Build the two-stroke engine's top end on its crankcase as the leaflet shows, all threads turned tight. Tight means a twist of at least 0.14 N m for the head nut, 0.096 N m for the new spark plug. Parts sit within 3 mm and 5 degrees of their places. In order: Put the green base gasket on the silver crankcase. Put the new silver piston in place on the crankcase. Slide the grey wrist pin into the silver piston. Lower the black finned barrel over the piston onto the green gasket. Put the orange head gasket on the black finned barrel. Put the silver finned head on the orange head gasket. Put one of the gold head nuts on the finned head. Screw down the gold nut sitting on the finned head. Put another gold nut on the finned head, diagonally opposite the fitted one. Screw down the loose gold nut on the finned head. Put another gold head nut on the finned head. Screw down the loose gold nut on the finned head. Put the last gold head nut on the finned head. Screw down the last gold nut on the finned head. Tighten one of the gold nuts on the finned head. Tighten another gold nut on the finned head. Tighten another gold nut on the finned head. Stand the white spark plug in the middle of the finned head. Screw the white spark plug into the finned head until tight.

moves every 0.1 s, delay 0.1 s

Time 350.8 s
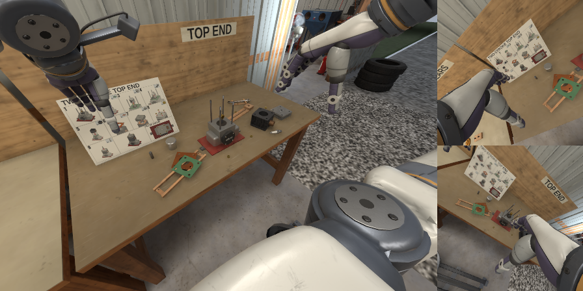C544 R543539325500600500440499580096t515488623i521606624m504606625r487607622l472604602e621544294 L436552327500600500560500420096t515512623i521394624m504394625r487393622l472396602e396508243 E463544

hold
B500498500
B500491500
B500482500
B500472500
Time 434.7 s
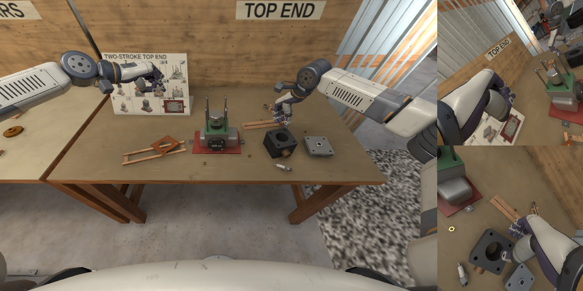C551 R565612373509594468474534591042t515518625i521575626m504575625r487576622l473578609e613558298 L449577377539587532433550445000t521456580i517452625m506457575r490460567l477461560e372548280 E500550

hold
R500506500
R500514500
R501522500499500500500
R500525500
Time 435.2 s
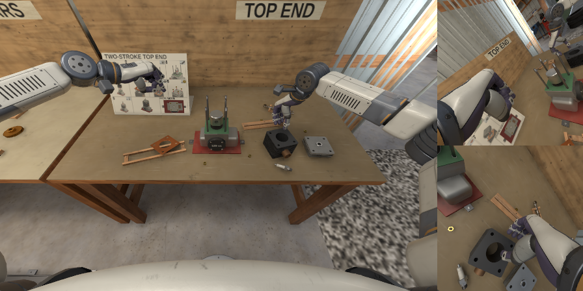C551 R565617373510594467474534591042t515518625i521575626m504575625r487576622l473578609e612560298 L449577377538587532433550445000t521456580i517452625m506457575r490460567l477461560e372548280 E500550

R500523500
R500518500
R500514500
R500511500
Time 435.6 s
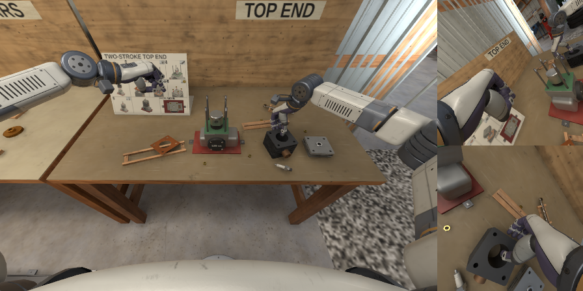C551 R565625373509594467474534590042t515518625i521575626m504575625r487576622l473578609e612564298 L449577377538587532433550445000t521456580i517452625m506457575r490460567l477461560e372548280 E500550

R500507500
hold
hold
hold
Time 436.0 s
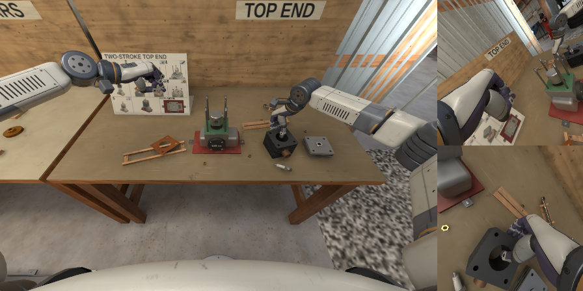C551 R565627373509594467474534590042t515518625i521575626m504575625r487576622l473578609e612565298 L449577377538587532433550445000t521456580i517452625m506457575r490460567l477461560e372548280 E500550

hold
Rt500505500i500495500m500495500r500495500l500495500
hold
Rt500505500i500495500m500495500r500495500l500495500
Rt500505500i500494500m500495500r500495500l500495500
Rt500505500i500494500m500495500r500495500l500495500
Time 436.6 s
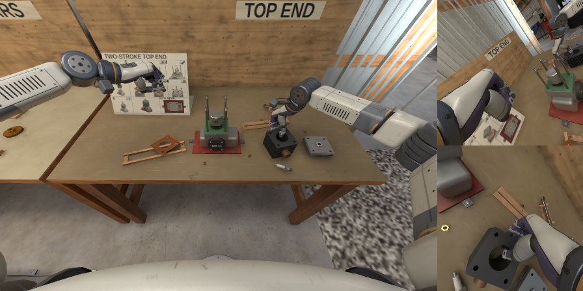C551 R565627373509594467474534590032t515523625i521570626m504570625r487571622l473572609e612564298 L449577377538587532433550445000t521456580i517452625m506457575r490460567l477461560e372548280 E500550

Rt500505500i500494500m500494500r500495500l500495500
Rt500505500i500500499m500500499r500495500l500495500
Rt500505499r500495500l500495500
Rt500506499i500494499m500496499r500495500l500494500
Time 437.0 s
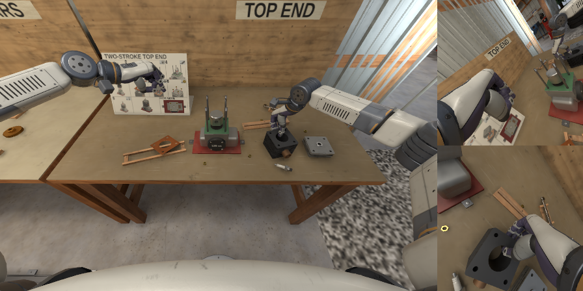C551 R565627373509594467474534590024t515528625i521567625m504567626r487565622l473566609e612564298 L449577377538587531433550445000t521456580i517452625m506457575r490460567l477461560e372548280 E500550

Rt502519494i500486497m501492498r500496499
Rt503530488i499479494m501488497r501493498
R500500499t504534485i499480493r501493497
Rt504534485i499480493l500499500
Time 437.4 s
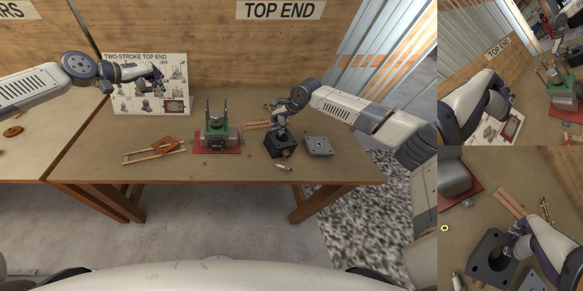C551 R565627373509594467474534590020t515530624i521564625m504565625r487563622l473561609e612564297 L449577377538587532433550445000t521456580i517452625m506457575r490460567l477461560e372548280 E500550

Rm500490496
Rr500495498
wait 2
R499496501
R499490501
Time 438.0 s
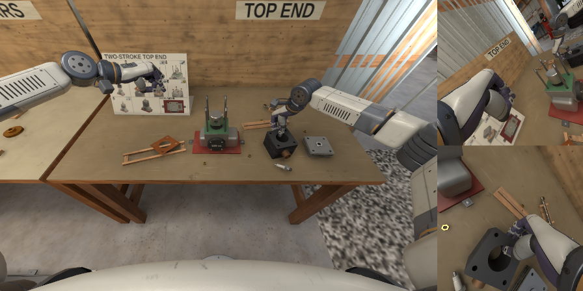C551 R565627373509594468474534591020t515530624i521564625m504564625r487563621l472560609e612564297 L449577377538587532433550445000t521456580i517452625m506457575r490460567l477461560e371548280 E500550

R499481501
R497470501500499500500
R491462500500495500500
R483455500499491500500t501534484r501497499
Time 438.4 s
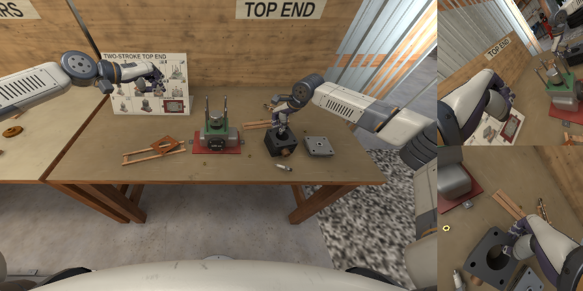C551 R564620372509594468473533590020t517530624i520565626m504565625r487562621l472560609e612561297 L449577377538587531433550445000t521456580i517452625m506457575r490460567l477461560e371548279 E500550

R474452500499486499500
R467449500499482500500t500534485e482479517
R464449499498479500500e480477517
R464448499498479500500
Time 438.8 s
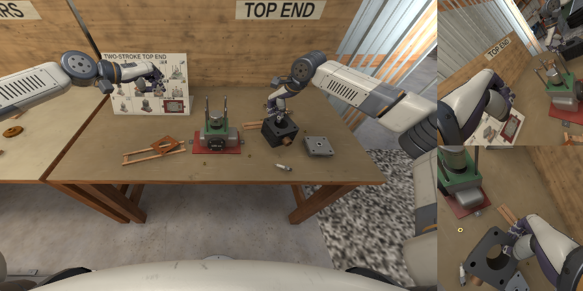C551 R554602372516594471454533583020t517530624i520565626m504565625r488562621l472560609e607554302 L449577377538587531433550445000t521456580i517452625m506457575r490460567l477461560e371548280 E500550

R464448499499480499500
R465449498499480499500
R465450498499479499500
R464450499499479500500
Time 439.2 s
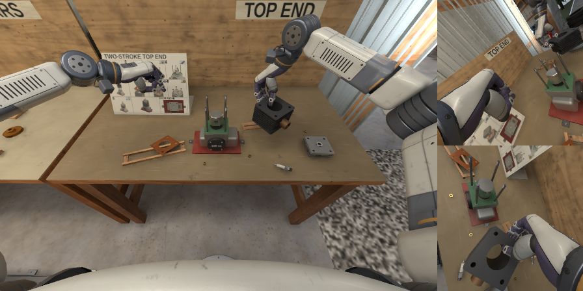C551 R541585373523594477435533568020t517530624i520565626m504565625r488562621l472560609e599548307 L449577377538587531433550445000t521456580i517452625m506457575r490460567l477461560e371548280 E500550

R462453499499479500500e461473515
R460458498499479499500t499533485m501489496r500498500
R457466498499479499500
R453474498499479499500
